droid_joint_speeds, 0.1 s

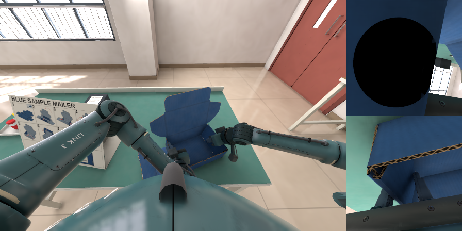R joints 55 59 -87 116 38 -52 50, 448 -201 43, 47 20 -86, -37 93 1, 37. L joints 74 -7 -131 104 24 -115 147, 393 23 69, 87 29 -39, -32 95 -1, 2. Torso joints 436. Base. Head 0 46. Camera 109 0 566, 70 0 -72, 0 -100 0

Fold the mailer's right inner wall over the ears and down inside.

[0.00, 0.07, -0.01, -0.08, 0.09, 0.15, -0.15, 0.93, 0.00, 0.00, 0.00, 0.00, 0.00, 0.00, 0.00, 1.00, 0.000, 0.000, 0.000, 0.00, 0.00, 0.00]
